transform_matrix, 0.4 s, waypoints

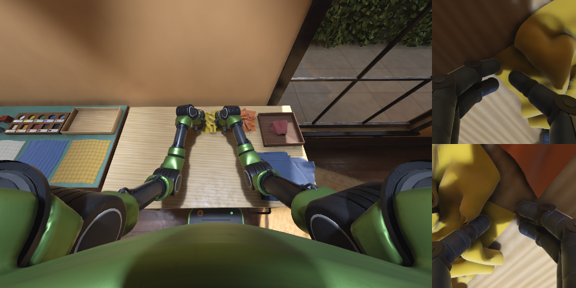R 637 -36 818, -2 -2 -100, -74 -67 3, 29, tips 0 -24 145, 12 23 147, -12 23 147. L 629 103 837, 0 0 -100, 74 -67 0, 9, tips 0 13 145, 12 -12 146, -12 -12 147. Base. Head 0 62. Camera 98 0 1625, 47 0 -88, 0 -100 0
right matrix: 0.668 -0.744 -0.018 0.637 -0.744 -0.667 -0.018 -0.036 0.001 0.025 -1.000 0.818; gripper: 0.029; thumb: 0.000 -0.024 0.145; index: 0.012 0.023 0.147; middle: -0.012 0.023 0.147
left matrix: 0.669 0.743 -0.002 0.629 0.743 -0.669 0.001 0.103 -0.001 -0.002 -1.000 0.837; gripper: 0.009; thumb: 0.000 0.013 0.145; index: 0.012 -0.012 0.146; middle: -0.012 -0.012 0.147
base: 0.000 0.000 0.000
head: -0.002 1.082

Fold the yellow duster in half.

right matrix: 0.668 -0.744 -0.020 0.637 -0.744 -0.667 -0.020 -0.036 0.001 0.028 -1.000 0.816; gripper: 0.032; thumb: 0.000 -0.026 0.146; middle: -0.012 0.022 0.146
left matrix: 0.669 0.743 -0.002 0.628 0.743 -0.669 0.001 0.103 -0.001 -0.002 -1.000 0.836; gripper: 0.018; thumb: 0.000 0.018 0.145; index: 0.012 -0.017 0.147; middle: -0.012 -0.017 0.147
